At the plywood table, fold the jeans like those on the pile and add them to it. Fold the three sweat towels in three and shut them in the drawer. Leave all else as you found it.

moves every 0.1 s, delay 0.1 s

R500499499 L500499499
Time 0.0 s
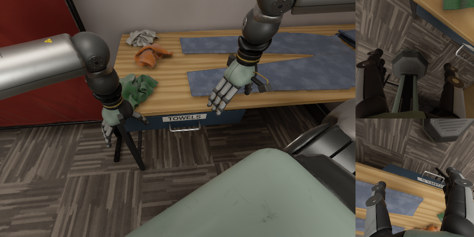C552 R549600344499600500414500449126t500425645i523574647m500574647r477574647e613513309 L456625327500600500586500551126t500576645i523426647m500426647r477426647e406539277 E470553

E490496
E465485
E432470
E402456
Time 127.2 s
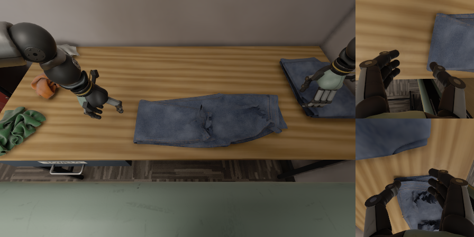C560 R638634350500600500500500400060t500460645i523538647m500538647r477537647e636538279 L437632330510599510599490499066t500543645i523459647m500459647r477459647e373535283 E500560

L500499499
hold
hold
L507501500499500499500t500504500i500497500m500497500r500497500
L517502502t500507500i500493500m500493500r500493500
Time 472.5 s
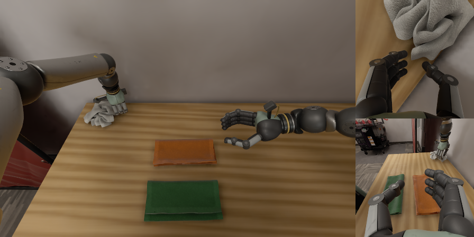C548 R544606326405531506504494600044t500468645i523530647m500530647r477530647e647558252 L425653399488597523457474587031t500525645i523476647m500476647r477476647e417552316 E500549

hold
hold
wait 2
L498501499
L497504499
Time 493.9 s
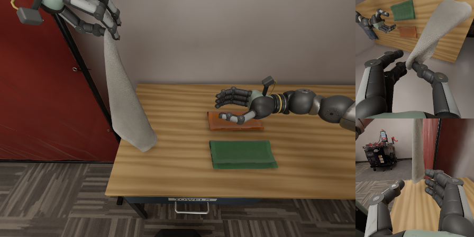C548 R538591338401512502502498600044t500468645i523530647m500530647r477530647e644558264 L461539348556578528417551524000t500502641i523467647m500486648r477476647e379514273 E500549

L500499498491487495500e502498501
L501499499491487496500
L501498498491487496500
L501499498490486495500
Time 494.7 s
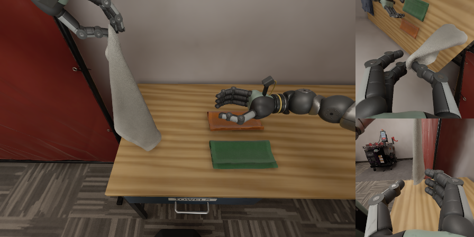C548 R538591338401512502502498600044t500468645i523530647m500530647r477530647e644558264 L462539348556578527426562474000t500502641i523467647m500486648r477476647e379515274 E500549

L501499499491487495500
L501499498491486495500e501496498
L501499498491486496500
L500499498491487495500e501497499
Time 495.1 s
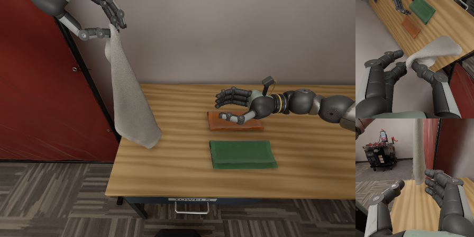C548 R538591338401512502502498600044t500468645i523530647m500530647r477530647e644558264 L462539348556578528439561450000t500502641i523467647m500486648r477476647e379515274 E500549

L501500499490487495500
L500500499490487495500
L501500499491487495500
L500500498491487494500
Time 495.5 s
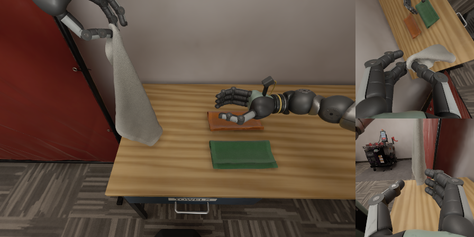C548 R538591338401512502502498600044t500468645i523530647m500530647r477530647e644558264 L463539348556578527455556431000t500501641i523467647m500486648r477476647e379514275 E500549

L500499498490487494500
L501499498490487495500
L501500499491487495500
L501500499492488496500
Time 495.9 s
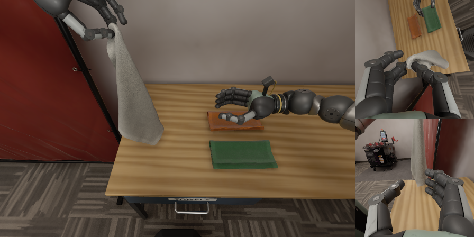C548 R538591338401512502502498600044t500468645i523530647m500530647r477530647e644558264 L463539348557577527475548416000t500501641i523467647m500486648r477476647e379516275 E500549

L500499498493491496500
L500499498495493497500
L500499498497495498500
L500499498498498499500
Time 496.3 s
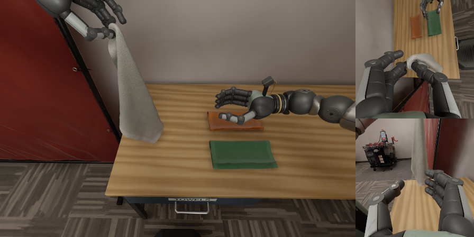C548 R538591338401512502502498600044t500468645i523530647m500530647r477530647e644558264 L463540348557577527489540409000t500501641i523467647m500486648r477476647e379517276 E500549

hold
L500500499500500500500
hold
hold
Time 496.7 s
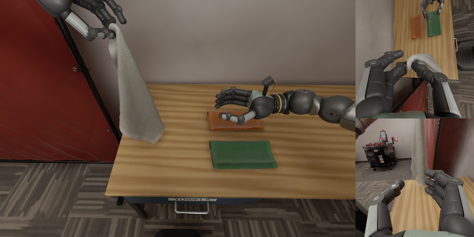C548 R538591338401512502502498600044t500468645i523530647m500530647r477530647e644558264 L464540348558577527491539408000t500501641i523467647m500486648r477476647e379517276 E500549

hold
hold
hold
hold
hold
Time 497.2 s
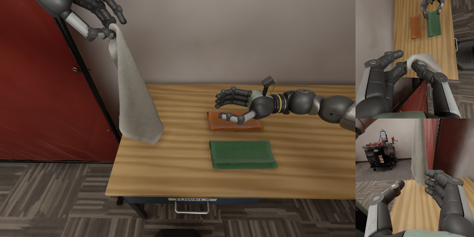C548 R538591338401512502502498600044t500468645i523530647m500530647r477530647e644558264 L464540348558577527491539408000t500501641i523467647m500486648r477476647e379517276 E500549

hold
hold
hold
hold
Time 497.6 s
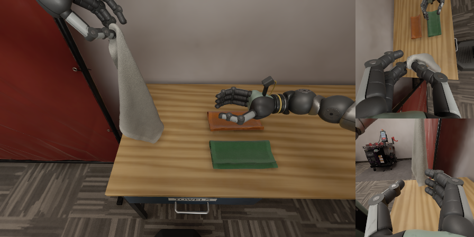C548 R538591338401512502502498600044t500468645i523530647m500530647r477530647e644558264 L464540348558577527491539408000t500501641i523467647m500486648r477476647e379517276 E500549

hold
hold
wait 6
R496507501
R491517503500500499500
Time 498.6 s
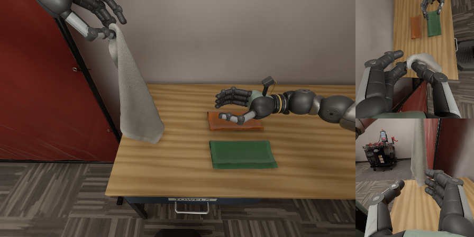C548 R538591338401512502502498600044t500468645i523530647m500530647r477530647e644558264 L464540348558577527491539408000t500501641i523467647m500486648r477476647e379517276 E500549

R486527506500500498500
R483533508500500498500
R481537508499500498500
R481537508499500497500
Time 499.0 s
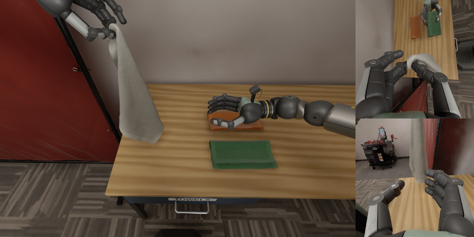C548 R533603341401514501501498600044t500468645i523530647m500530647r477530647e640562271 L464540348558577527491539408000t500501641i523467647m500486648r477476647e379517276 E500549

R482538508499500497500e483513526
R482536508500500497500e483513524 Le501497498
R484532507e484513520
R487527506500501498500
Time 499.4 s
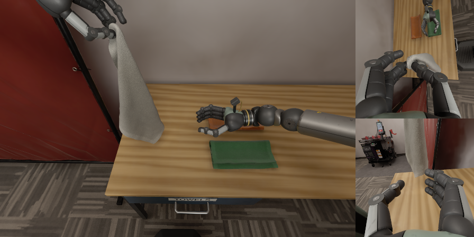C548 R525619345402518500500499600044t500468645i523530647m500530647r477530647e633568282 L464540348558577527491539408000t500501641i523467647m500486648r477476647e379516275 E500549

R490520504
R493514502499500499500
R496507501
hold
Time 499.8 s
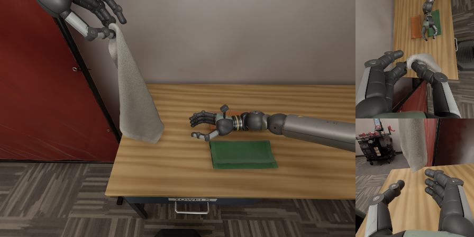C548 R520629347402519501501500600044t500468645i523530647m500530647r477530647e629572287 L464540348558577527491539408000t500501641i523467647m500486648r477476647e379516275 E500549

hold
hold
hold
R497500499500499500500 L500497499
R493501499500497501500 L501495499
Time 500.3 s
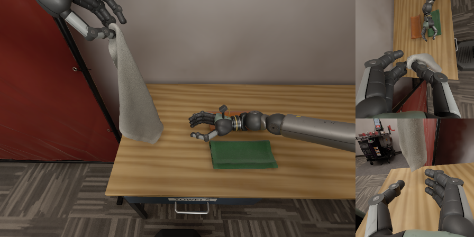C548 R520630348402520500501500600044t500468645i523530647m500530647r477530647e628573288 L464539348558577527491539408000t500501641i523467647m500486648r477476647e379516275 E500549

R488502499500494503500 L501492499
R485502500500493503500 L501491499
R483502500500493503500 L502490498
R483502500499493504500 L502490498e505491499
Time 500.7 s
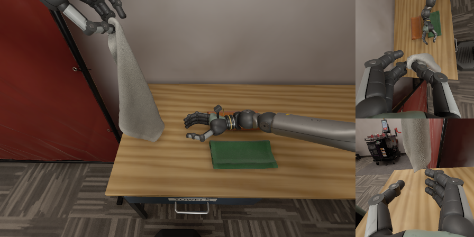C548 R514631348402516492492500600044t500468645i523530647m500530647r477530647e623575292 L464536348558577527491539408000t500501641i523467647m500486648r477476647e380514275 E500549

R484502500499492504500 L502489498e505489497
R484503500500492503500 L502489498e506490498
R484503500500493503500 L502490499
R483503500499493504500 L502490499
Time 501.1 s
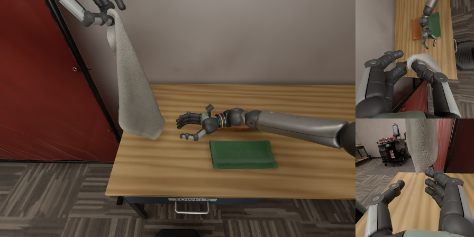C548 R507633348403511480480501598044t500468645i523530647m500530647r477530647e615579299 L465532348558577527491539408000t500501641i523467647m500486648r477476647e382510274 E500549

R483502500499493504500 L502489498
R484502500500493503500 L502490498
R486501500500493503500 L501491498
R488501499500494502500 L501492499e505492498
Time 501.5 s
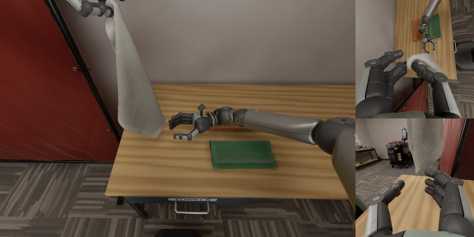C548 R499634348405505469469500595044t500468645i523530647m500530647r477530647e605584304 L466528347558577527491539408000t500501641i523467647m500486648r477476647e384508274 E500549

R491502499500496502500 L502494499e504491496
R494501499500498501500 L502495498e503493497
hold
hold
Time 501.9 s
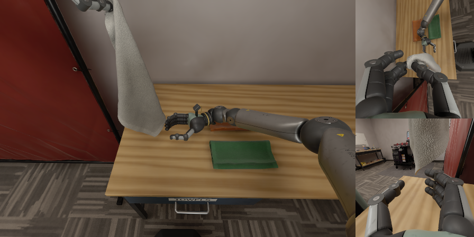C548 R496635348407503464464500593044t500468645i523530647m500530647r477530647e598586306 L466526348558577527491539409000t500501641i523467647m500486648r477476647e385505272 E500549

hold
hold
hold
hold
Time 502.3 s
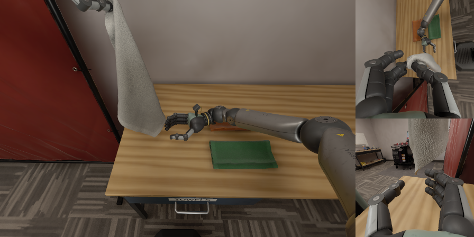C548 R496635348407503464464500593044t500468645i523530647m500530647r477530647e598586306 L466526348558577527491539408000t500501641i523467647m500486648r477476647e385505272 E500549

hold
L501499498
R501499499
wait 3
R500498498500499501500 L501498498
R500495498499499503500 L502495498
R500492498498500505500 L502490499
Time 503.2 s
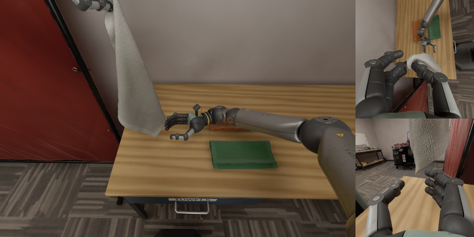C548 R496634348407502463463500593044t500468645i523530647m500530647r477530647e598586306 L466526347558577527491539408000t500501641i523467647m500486648r477476647e385505272 E500549

R499488498497501507500 L502485499
R499484498496500509500 L503481498
R499482498496500510500 L503479498500500499500
R499483497496500511500 L503479499e511486496
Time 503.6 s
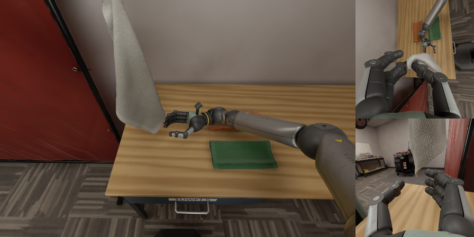C548 R495628347407489464464500593044t500468645i523530647m500530647r477530647e597591304 L467519347558577527491539408000t500501641i523467647m500486648r477476647e388501272 E500549

R498483498496500511500 L503480499e513483493
R498483498496501511500 L502480498e513486495
R499483497496501511500 L502479498e514488498
R499483497496500510500 L503480499500500499500e514488499
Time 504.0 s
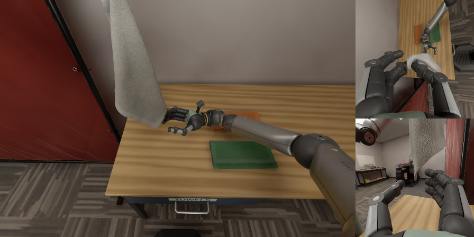C548 R495621347410472466464500593044t500468645i523530647m500530647r477530647e596598301 L468510347559576527491539408000t500501641i523467647m500486648r477476647e393495270 E500549

R498483498497500510500 L503480499
R498482498496500511500 L502480499
R498482497496500511500 L503479498e518485493
R498483497496500511500 L503480498e518486492
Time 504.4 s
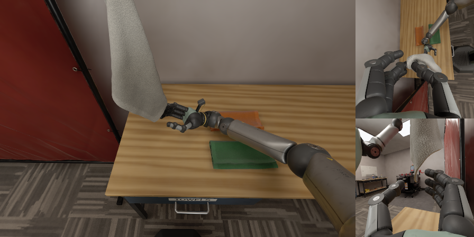C548 R494613346416456468464500593044t500468645i523530647m500530647r477530647e594604298 L469501348559576527491539408000t500501641i523467647m500486648r477476647e399490269 E500549

R498483497496500511500 L503479498500500499500
R498483497496500510500 L502480498
R498485498496501509500 L502483499
R498487498497501508500 L502485499
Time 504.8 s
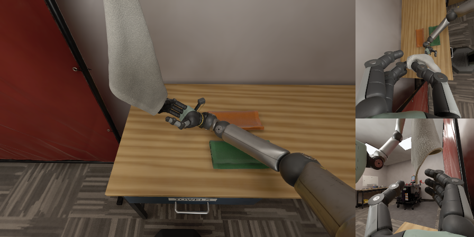C548 R493606346424442471465500594044t500468645i523530647m500530647r477530647e590611294 L470493347560575527492539408000t500501641i523467647m500486648r477476647e407483266 E500549

R499490498498500506500 L502488498
R500492498499500504500 L502492498
R500496499499500502500 L501496499
L500498499
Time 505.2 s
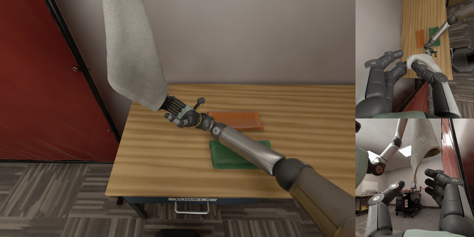C548 R493602346428436473465500594044t500468645i523530647m500530647r477530647e587615292 L470488348560575527492539408000t500501641i523467647m500486648r477476647e413480265 E500549

hold
hold
hold
hold
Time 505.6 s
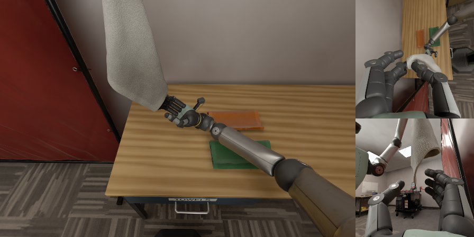C548 R493602346428435474465500594044t500468645i523530647m500530647r477530647e587615291 L470488348560575527492539408000t500501641i523467647m500486648r477476647e414480265 E500549

hold
R500498498
R497495497
R494492496
R492491496
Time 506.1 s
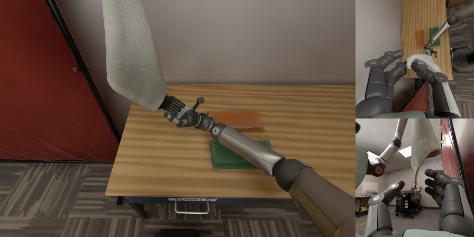C548 R492601345428435474465500594044t500468645i523530647m500530647r477530647e587615291 L470488348560575527492539408000t500501641i523467647m500486648r477476647e414480265 E500549

R491492496
R491491496
R492491496
R493491496
